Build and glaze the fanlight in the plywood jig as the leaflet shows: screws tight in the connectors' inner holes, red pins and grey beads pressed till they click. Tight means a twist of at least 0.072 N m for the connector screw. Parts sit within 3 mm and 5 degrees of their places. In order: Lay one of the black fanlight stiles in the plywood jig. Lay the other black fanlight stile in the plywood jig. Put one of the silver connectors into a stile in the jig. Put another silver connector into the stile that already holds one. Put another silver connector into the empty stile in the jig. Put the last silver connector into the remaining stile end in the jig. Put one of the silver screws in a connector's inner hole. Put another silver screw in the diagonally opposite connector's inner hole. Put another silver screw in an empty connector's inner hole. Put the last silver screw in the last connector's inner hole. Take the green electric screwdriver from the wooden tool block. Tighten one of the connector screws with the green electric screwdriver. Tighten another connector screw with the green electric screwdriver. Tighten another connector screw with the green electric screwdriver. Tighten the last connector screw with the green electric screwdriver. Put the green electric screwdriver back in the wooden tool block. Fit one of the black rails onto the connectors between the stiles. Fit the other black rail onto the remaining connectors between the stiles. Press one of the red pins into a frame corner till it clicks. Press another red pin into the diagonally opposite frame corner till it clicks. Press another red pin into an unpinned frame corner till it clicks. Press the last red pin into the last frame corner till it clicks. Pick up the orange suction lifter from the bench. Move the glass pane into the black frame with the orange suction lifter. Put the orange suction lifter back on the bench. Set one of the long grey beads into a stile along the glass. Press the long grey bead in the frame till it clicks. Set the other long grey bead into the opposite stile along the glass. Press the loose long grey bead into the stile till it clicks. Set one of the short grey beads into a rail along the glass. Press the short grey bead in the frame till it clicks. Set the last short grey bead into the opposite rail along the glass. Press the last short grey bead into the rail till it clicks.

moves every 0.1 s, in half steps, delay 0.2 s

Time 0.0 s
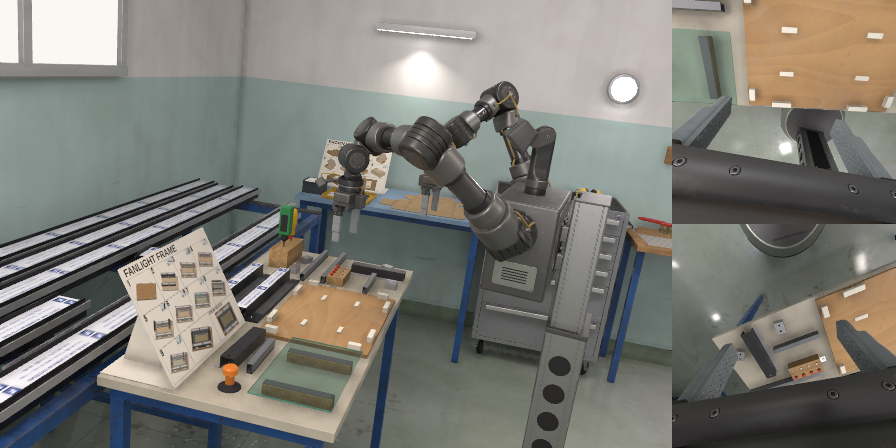C514 R591618768500600500459500409110e642521803 L520620677500600500541500591110e559545629

hold
R500496500 L500496500
R500488500e500488500 L500488500e500488500
R500476500e500474500 L500476500e500476500
R500464500e499462502 L502464501e500462500
R503454500e502456501 L502454501e500456500
R503444500e506452500 L500442500e503450503
R500444500e507452498 L500444500e503450503
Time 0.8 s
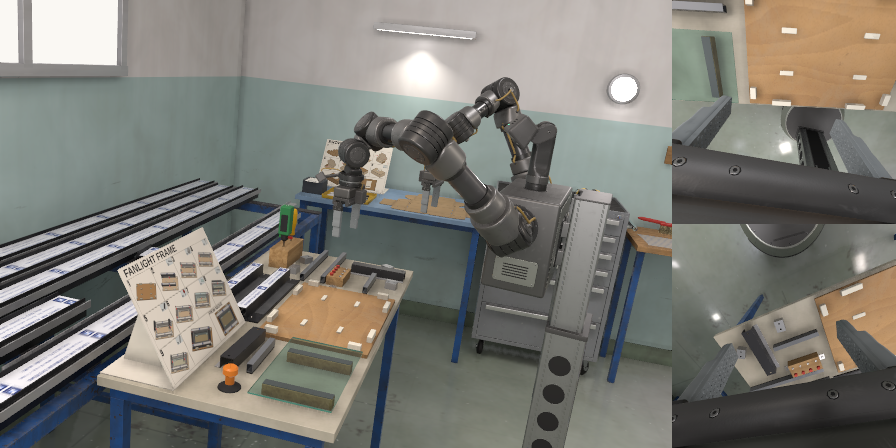C514 R590613768500600500459500409110e642517803 L520616677500600500541500591110e559540629

R500452500e503456500 L501452498e502454501
R500458500e497458500 L500458500e498458499
R500460500e497456500 L500458500e498458499
R500456500e500454500 L500456500e500456500
R500454500e500456500 L500454500e500454500
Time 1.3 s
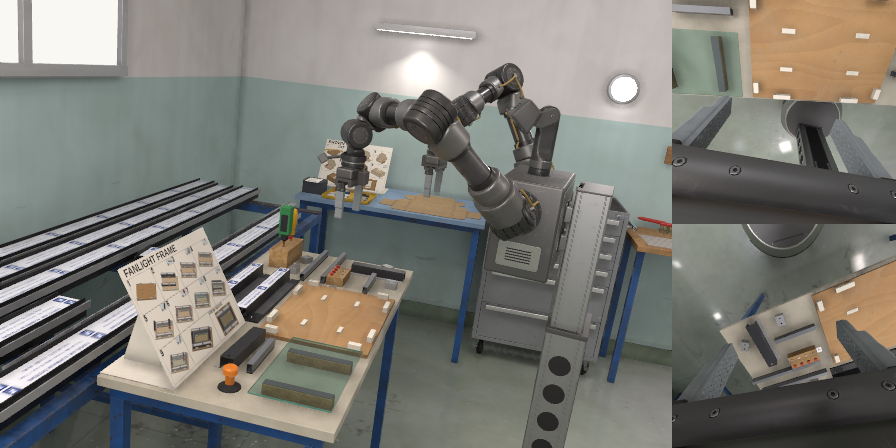C514 R591601768500600500459500409110e643505803 L520603677500600500541500591110e560528629

R500454500e500456500 L502454501e500454500
R500456500e500456500 L502454501e500456500
R500456500e500456500 L500456500e500456500
R500456500e500456500 L500458500e500456500
R500456500e500456500 L500456500e500456500
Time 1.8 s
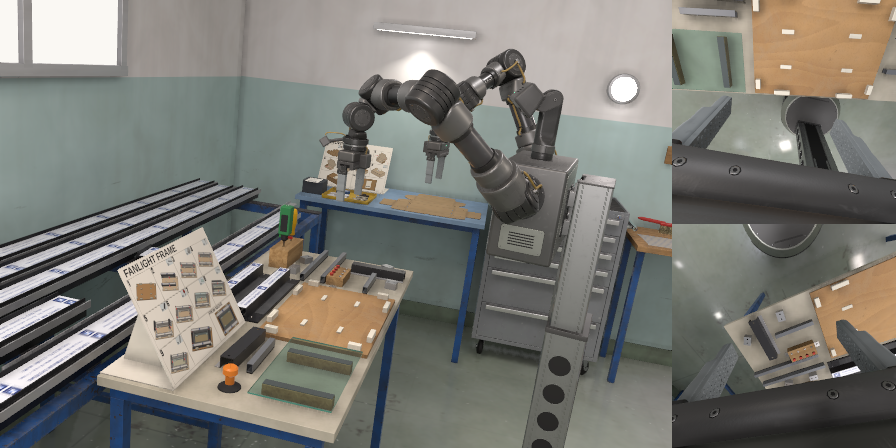C514 R591589768500600500459500409110e643494803 L520591677500600500541500591110e560517629

R500458500e500456500 L500456500e500456500
R502458501e500456500 L500456500e500456500
R502456501e500456500 L500458500e500456500
R500462500e497458500 L500462500e498460499
R500470500e492462501 L500472500e495464496
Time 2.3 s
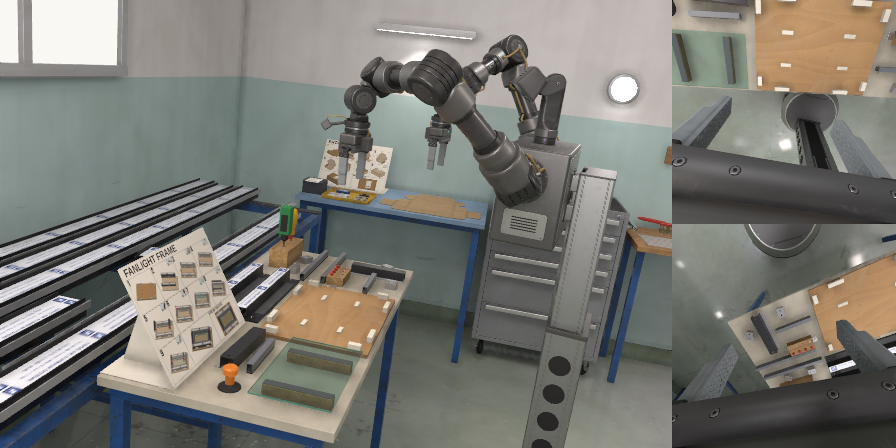C514 R591578768500600500459500409110e643483803 L520580677500600500541500591110e560506629

R500484500e493476502 L500484500e495478496
R500494500 L500494500
hold
hold
hold
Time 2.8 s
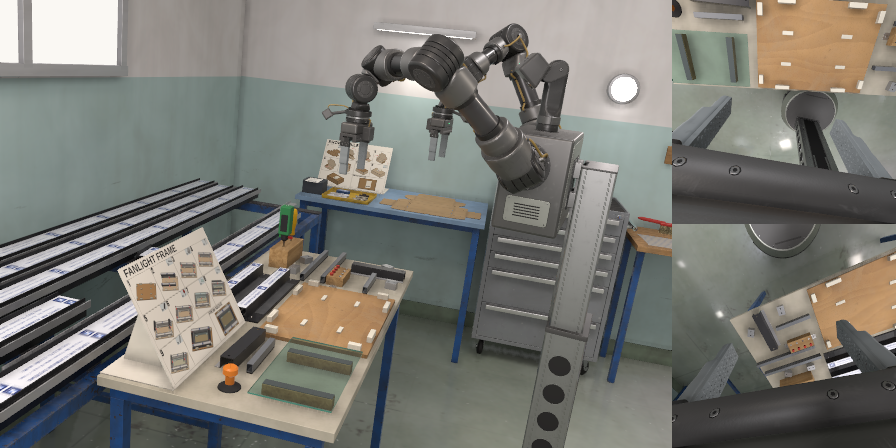C514 R591572768500600500459500409110e642475803 L520574677500600500541500591110e559499629

hold
B501500503
B505500510
B510500521
R496500499 L497502497 B515500533
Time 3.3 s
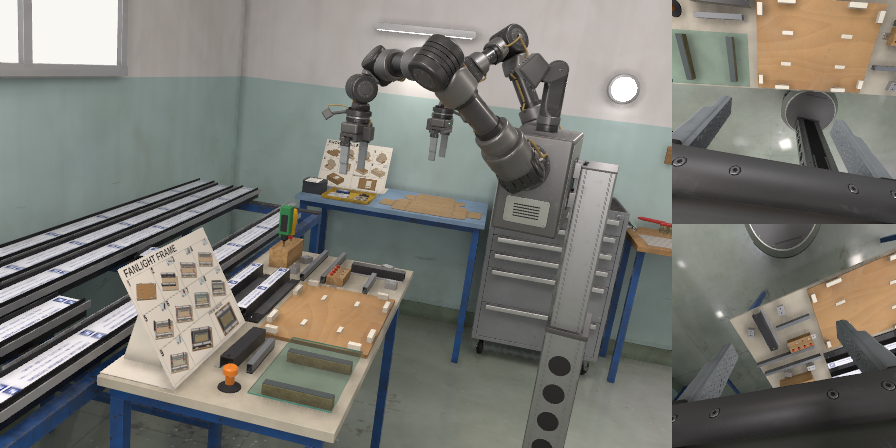C514 R591572767500600500459500409110e641475803 L520574677500600500541500591110e559499629

B519501544
B524501553
R497500495 B528501559
L500500497 B530502566
B532502573
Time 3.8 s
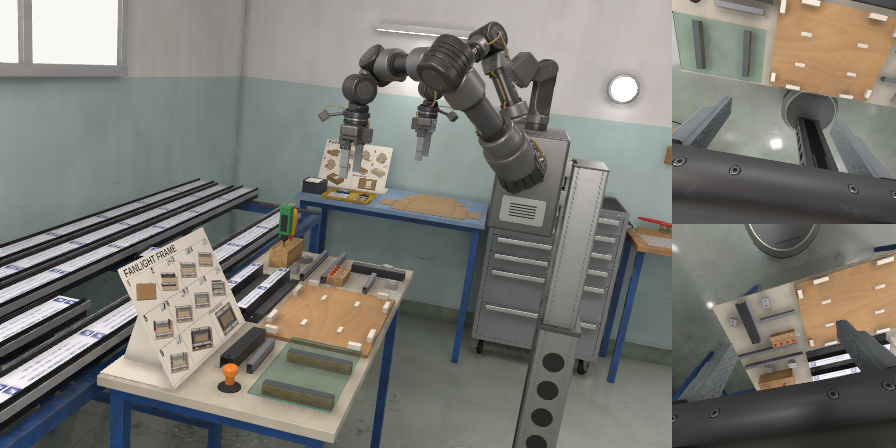C514 R575572759500600500472500404110e621475801 L518574660500600500528500596110e563499617

B535503576
B536503577
B536503577
L500500497 B535503574
B533502571
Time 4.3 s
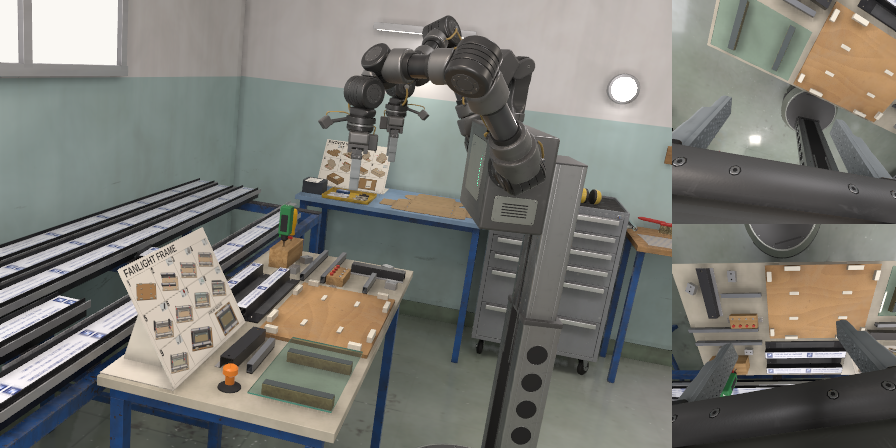C514 R548572737500600500499500400110e580475789 L521574625500600500501500600110e576499597

B531502567
B528502562
B525502554
B520501543
L500498503 B516501534
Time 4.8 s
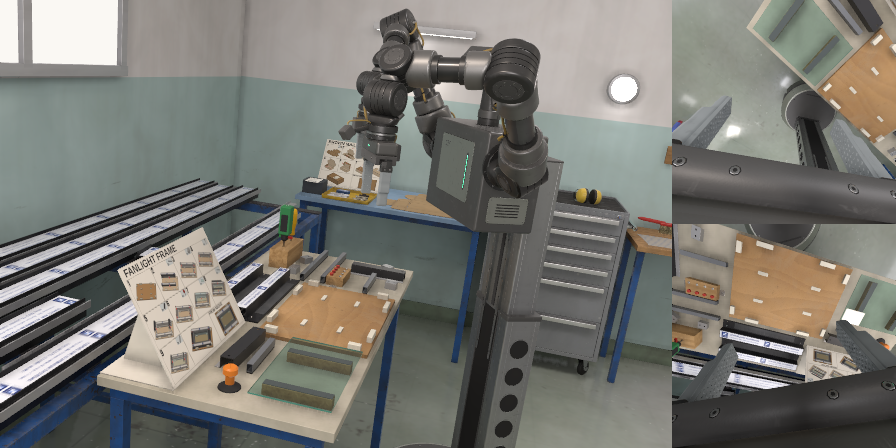C514 R528572708500600500526500403110e546475768 L532574594500600500474500597110e593499581

B511501524
R502498507 L502496507 B506501513
R502498507 L500498506
L500498506
hold
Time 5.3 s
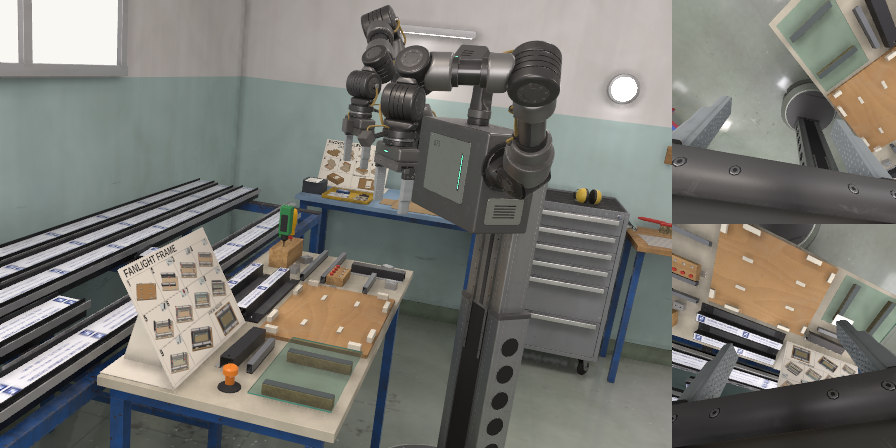C514 R522572694500600500537500407110e533475756 L538574581500600500463500593110e601499576

hold
hold
R484520507500512500460e466518506
R465542520500526500460e443532509
R443568533500542500460
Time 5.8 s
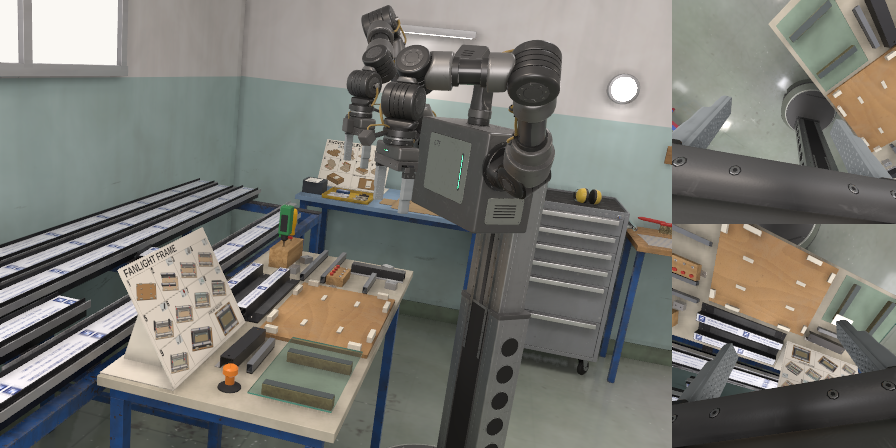C514 R522572695500600500537500407110e533475756 L538574582500600500463500593110e600499576

R428582542500552500460
R424590544500556500469e418566517
R424590544500558500500e413578526
R424592544500558500500e408592532
R423592542499558502500e411602538
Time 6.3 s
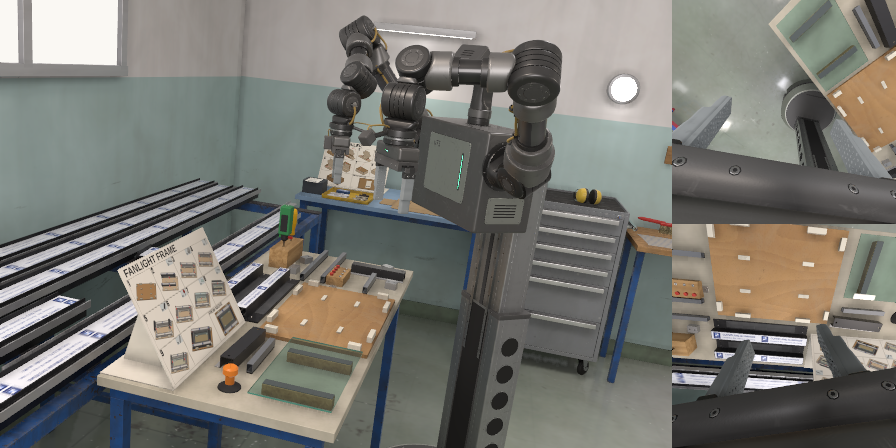C514 R509588703500600500502500400069e516487759 L538574582500600500463500593110e600499576

R424590544500558503500e425600536
R424590544500558503500e437602538
R423590545502558501500e447598539 L499500502
R423592545500558500500e454602540
R423592542499558502500e463596534 L501500498
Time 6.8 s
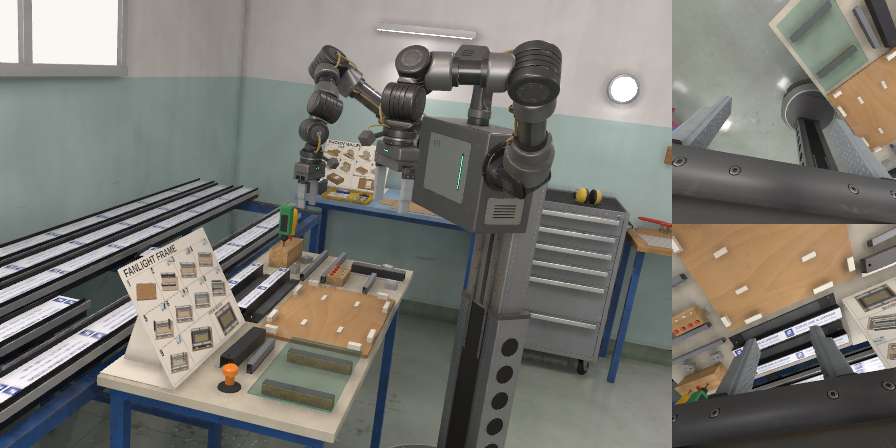C514 R489612713500600500452500412056e495512768 L538574582500600500463500593110e600499576

R423592542499558502500
R423590542500558503500 L502498501
R423590542500558503500e482584516
R423590542499558502500e484592516
R423590542499558502500
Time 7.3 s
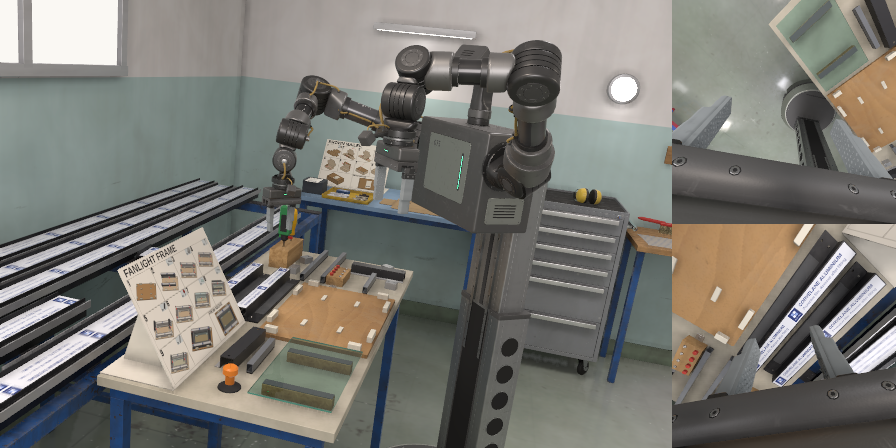C514 R470635725501600500415501447056e486535775 L538574582500600500463500593110e600499576

R420592543499558502500 L500500500
R421590541499558502500
R428584539499554502500 L500500500
R435574534500548503500
R448558524500538503500
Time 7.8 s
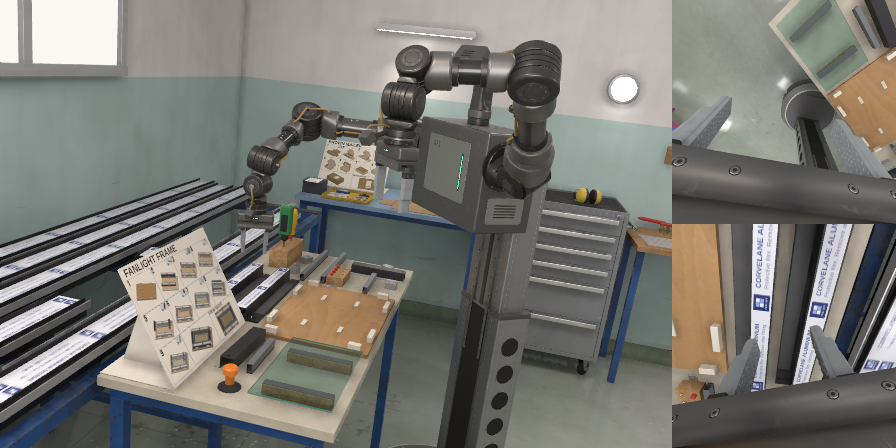C514 R451659736501600500400501495056e483556776 L538574582500600500463500593110e600499576

R462540515500526503500 L501500498
R479518506499514502500
hold
hold
R498498499
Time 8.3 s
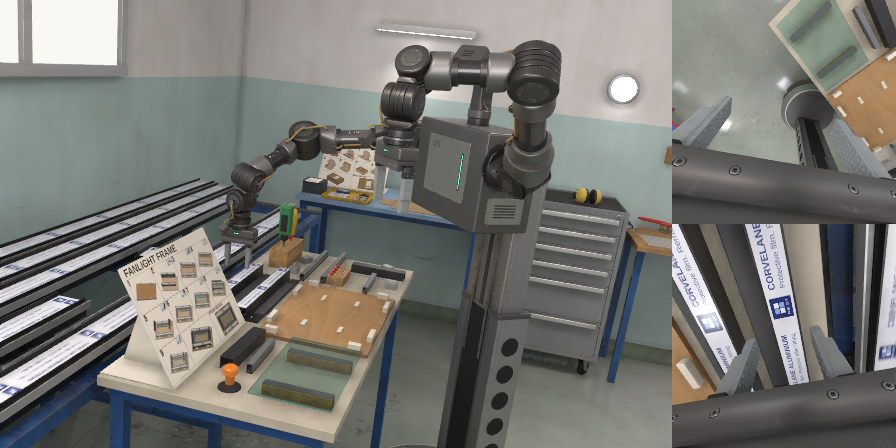C514 R439672742501600500403501524056e483569770 L538574582500600500463500593110e600499576

hold
hold
R500522497
R500546497
R500566500
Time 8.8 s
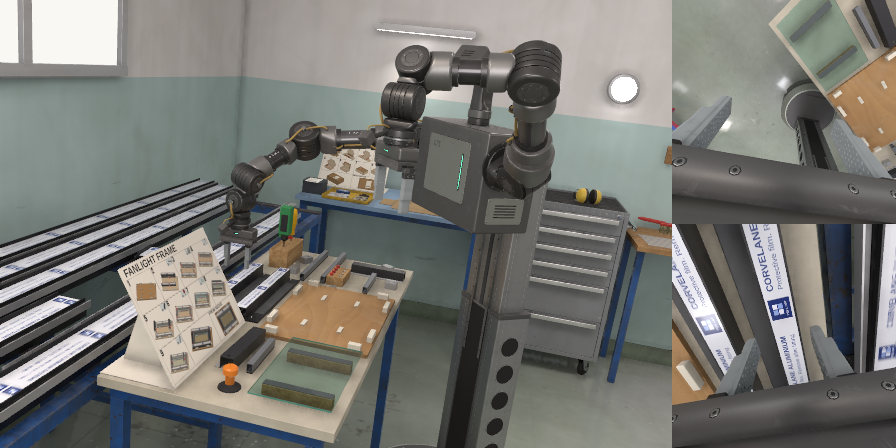C514 R439672742500600500403500525056e483569770 L538574582500600500463500593110e600499576

R498570499
R500560500
R500544500
R500522500
R502508501
